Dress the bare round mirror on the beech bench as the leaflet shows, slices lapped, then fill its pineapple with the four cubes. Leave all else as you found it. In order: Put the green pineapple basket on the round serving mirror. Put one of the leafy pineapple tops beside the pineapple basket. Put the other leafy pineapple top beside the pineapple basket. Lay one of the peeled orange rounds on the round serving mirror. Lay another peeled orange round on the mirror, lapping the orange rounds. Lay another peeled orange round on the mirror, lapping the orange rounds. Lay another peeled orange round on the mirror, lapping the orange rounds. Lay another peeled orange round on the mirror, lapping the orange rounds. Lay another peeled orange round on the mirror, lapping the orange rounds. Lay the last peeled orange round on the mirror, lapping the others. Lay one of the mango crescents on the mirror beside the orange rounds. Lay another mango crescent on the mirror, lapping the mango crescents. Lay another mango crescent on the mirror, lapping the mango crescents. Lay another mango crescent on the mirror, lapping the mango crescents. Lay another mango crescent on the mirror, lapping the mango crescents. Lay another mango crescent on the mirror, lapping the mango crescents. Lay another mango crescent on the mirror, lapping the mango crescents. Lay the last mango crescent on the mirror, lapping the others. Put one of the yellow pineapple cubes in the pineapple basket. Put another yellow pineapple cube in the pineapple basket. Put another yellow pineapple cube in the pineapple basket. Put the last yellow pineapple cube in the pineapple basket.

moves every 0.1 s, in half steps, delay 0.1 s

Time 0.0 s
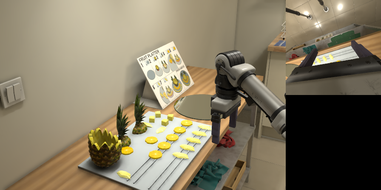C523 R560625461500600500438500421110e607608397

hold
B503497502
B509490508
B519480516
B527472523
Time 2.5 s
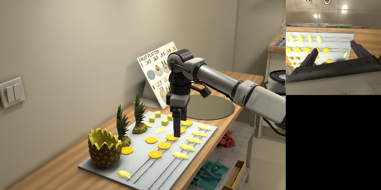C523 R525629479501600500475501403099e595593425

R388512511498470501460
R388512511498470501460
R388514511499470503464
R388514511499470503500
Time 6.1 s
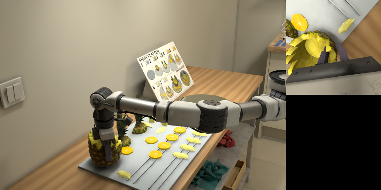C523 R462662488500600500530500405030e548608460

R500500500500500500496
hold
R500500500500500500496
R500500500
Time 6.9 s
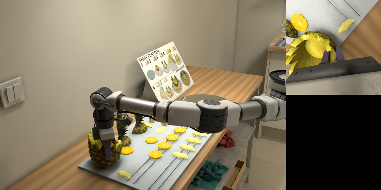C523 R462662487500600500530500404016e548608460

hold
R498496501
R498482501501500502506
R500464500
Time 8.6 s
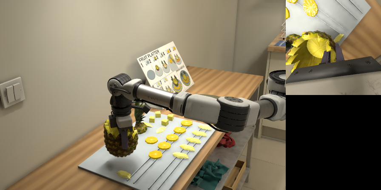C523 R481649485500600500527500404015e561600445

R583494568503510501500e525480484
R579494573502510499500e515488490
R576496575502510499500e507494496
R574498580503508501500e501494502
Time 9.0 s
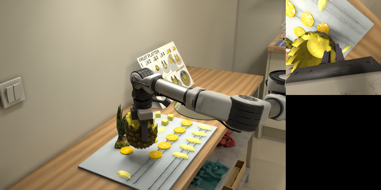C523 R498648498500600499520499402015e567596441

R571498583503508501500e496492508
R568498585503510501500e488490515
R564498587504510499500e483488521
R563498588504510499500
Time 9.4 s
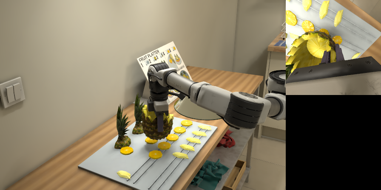C523 R513649514500600499514499401015e566594442

R560498587503510501500
R557500590503510501500
R556500592503508501500
R554500594503508501500
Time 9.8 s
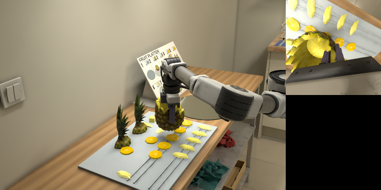C523 R526649532500600500507500400015e560592449

R552500593503510501500
R550502594502510499500
R550502594502510499500e448520575
R548502595503508501500e448528582
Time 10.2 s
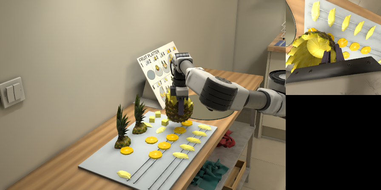C523 R537650551500600499501499400015e551589463

R545502595504508499500e458516585
R544502596503510501500
R545502597503510501500
R545502597503510501500
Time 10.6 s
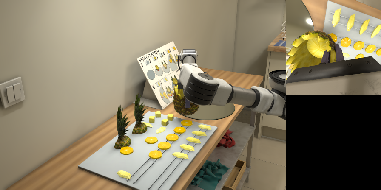C523 R546651570500600499495499400015e542592481

R545502597504508499500
R544504596504508499500
R544504596503508501500
R543508594503510501500
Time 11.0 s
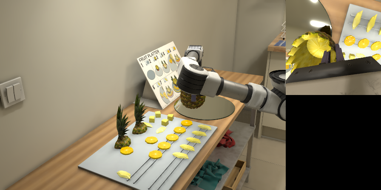C523 R555653590500600499488499401015e539592502

R543510591503510501500
R535516575
R526520555503504501500
R511514528
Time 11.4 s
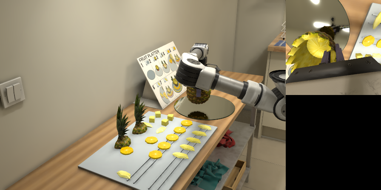C523 R564656608500600499483499402015e540594523

R504502509
hold
hold
hold
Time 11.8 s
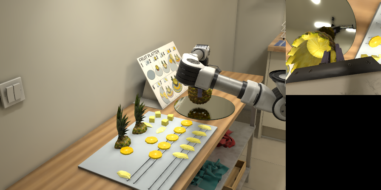C523 R566658612499600499482499402015e540595526

hold
R500496500503502498500
hold
hold
hold
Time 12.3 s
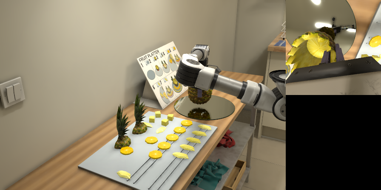C523 R566658612500600500481500402015e540595526

R505502508
R513510516
R512516514
R504518507
R501516502
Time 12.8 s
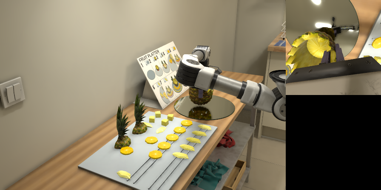C523 R567660614500600500481500402015e540596529

R501510502
R501502502
R500502500500498500518
hold
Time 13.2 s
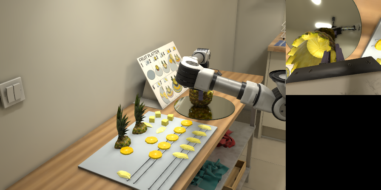C523 R567663614500600500481500402015e540598529

R500498500
hold
hold
hold
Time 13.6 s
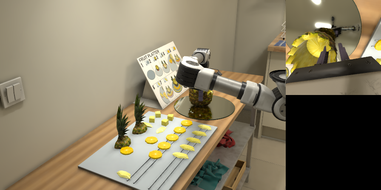C523 R567663614500600500482500402033e540598529

hold
hold
R500478500
R500456500
R500434500
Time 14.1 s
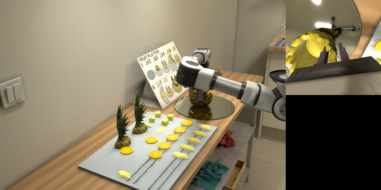C523 R567662614500600500482500402033e540597529

R498426497
R488420482500492500500
R476424463502482499527e501472454
R459440441503470501500e494482430
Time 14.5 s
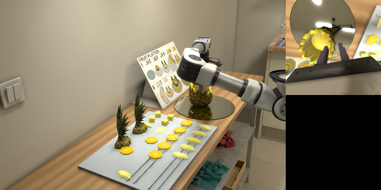C523 R566648613500600500484500401033e542590527

R446458425504462499500e494484411
R436470417504456499500e496490402
R428476420503454501500e491516410
R423478426503452501500e495520420
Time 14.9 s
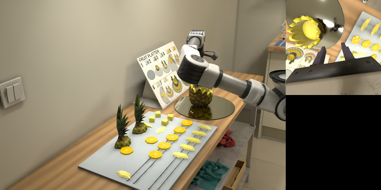C523 R556637599500600503509503400057e541587509

R417478432503454501500e503508424
R413476437504454502500
R410478440504454502500
R408478443504452502500
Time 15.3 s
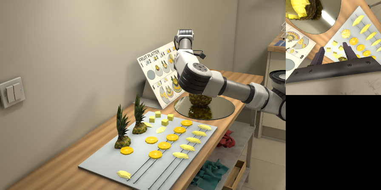C523 R539633585498600506541506409060e541589493

R406478444504452502500
R407478446502454503500
R405478447503454505500
R404478448503454505500
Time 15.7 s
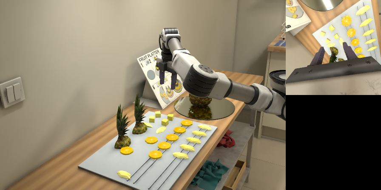C523 R520628574494600507569509428060e543588484

R404478448503454505500
R407480449501454504500
R409486449501456504500
R424494457501462504500
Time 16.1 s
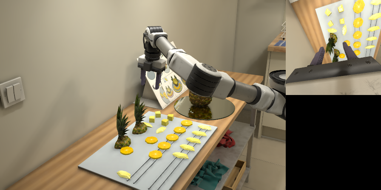C523 R500624563489599506588512455060e545586481

R440502467501470504500
R467504483499484503500
hold
hold
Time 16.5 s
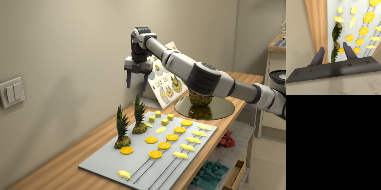C523 R488623556486599504596514474060e545585482

R500500500
hold
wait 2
R504518507
R509536513501498502500
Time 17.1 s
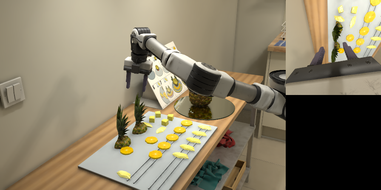C523 R487623556486599504596514474060e545585482

R506556513
R502564506
R501570502
R500568500
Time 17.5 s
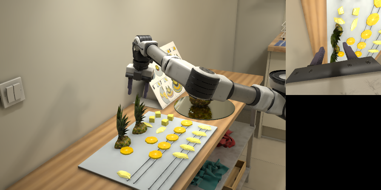C523 R489633558485599504596515475060e544589481

R500556500
R500540500
R500520500
R500508500
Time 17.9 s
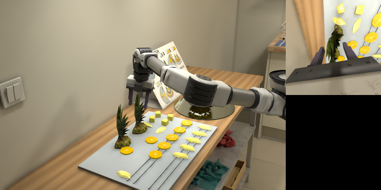C523 R489645558485599504596515475060e542595479

hold
R500500500500500500497
hold
hold
hold
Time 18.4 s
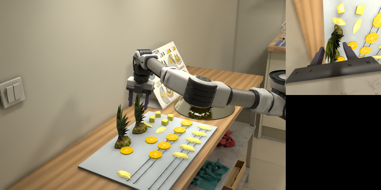C523 R489646558485599504596515475060e542595479

hold
R500500500500502500497
hold
R500500500500500500497
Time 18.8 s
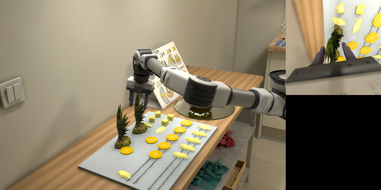C523 R489646558485599504596515475054e542595479

hold
R500500500500500500497
hold
R500500500500500500497
